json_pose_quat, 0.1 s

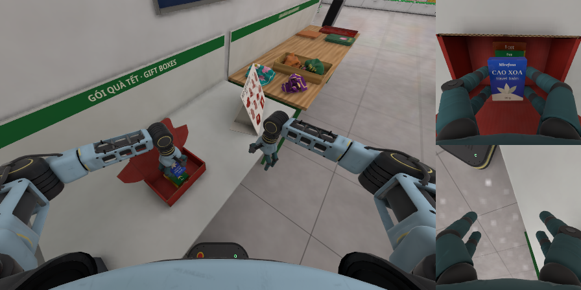R 502 -203 135, -1 0 -100, 86 51 -1, 95, tips 19 -55 131, 19 56 131, -19 56 131, -19 -56 131. L 454 193 125, 0 0 -100, -79 62 0, 50, tips 19 31 131, 19 -34 131, -19 -34 131, -19 32 131. Base. Head 0 52. Camera 130 0 710, 61 0 -79, 0 -100 0
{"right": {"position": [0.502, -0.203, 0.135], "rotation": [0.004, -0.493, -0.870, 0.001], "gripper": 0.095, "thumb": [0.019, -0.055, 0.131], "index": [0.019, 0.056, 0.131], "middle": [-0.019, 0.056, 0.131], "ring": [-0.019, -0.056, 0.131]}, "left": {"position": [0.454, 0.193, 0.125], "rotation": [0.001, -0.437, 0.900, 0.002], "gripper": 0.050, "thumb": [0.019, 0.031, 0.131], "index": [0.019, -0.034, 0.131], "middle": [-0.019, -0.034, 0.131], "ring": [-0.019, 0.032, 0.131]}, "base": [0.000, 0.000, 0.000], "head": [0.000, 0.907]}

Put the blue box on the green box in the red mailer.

{"right": {"position": [0.501, -0.203, 0.136], "index": [0.019, 0.057, 0.131], "middle": [-0.019, 0.057, 0.131], "ring": [-0.019, -0.057, 0.131]}, "left": {"position": [0.458, 0.199, 0.113], "rotation": [0.002, -0.436, 0.900, 0.001], "gripper": 0.035, "thumb": [0.019, 0.023, 0.129], "index": [0.019, -0.021, 0.129], "middle": [-0.019, -0.020, 0.128], "ring": [-0.019, 0.020, 0.128]}, "head": [-0.002, 0.907]}
